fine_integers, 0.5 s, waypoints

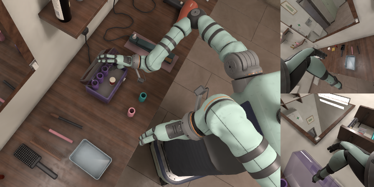R 520 -435 1031, 81 -21 -54, 52 -15 84, 81, tips 13 -10 103, 18 89 104, 3 90 105. L 466 -47 1351, 0 0 -100, -100 0 0, 81, tips 13 10 103, 18 -89 104, 3 -89 105. Camera 636 22 1985, -22 -29 -93, -95 27 15
52018,-43510,103103,17878,13599,7549,8060,1310,-1023,10334,1782,8907,10425,341,8969,10525,46551,-4678,135107,22191,-22174,-10,8060,1272,1030,10332,1783,-8901,10427,341,-8949,10526

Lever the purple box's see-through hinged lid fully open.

56643,-47324,105821,16130,15843,8155,8060,1258,-1031,10331,1785,8896,10429,337,8961,10529,46564,-4680,135101,22191,-22172,-13,8060,1271,1030,10332,1783,-8900,10427,341,-8949,10526
